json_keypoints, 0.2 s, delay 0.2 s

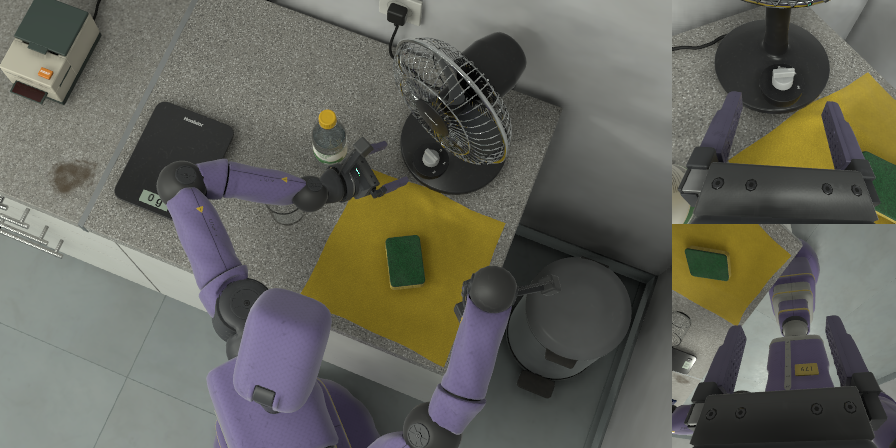R 378 4 1207, 0 0 -100, 0 -100 0, 68. L 387 352 993, 91 10 -40, 11 -99 -1, 68. Camera 104 -212 2708, 8 28 -96, 92 -38 -3
{"right": {"points": [378.5, 4.5, 1327.2, 378.3, 48.4, 1207.1, 378.4, -39.6, 1207.2]}, "left": {"points": [277.2, 339.5, 1040.1, 391.6, 308.3, 992.2, 381.9, 395.7, 992.9]}}

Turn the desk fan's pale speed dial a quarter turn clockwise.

{"done": true}
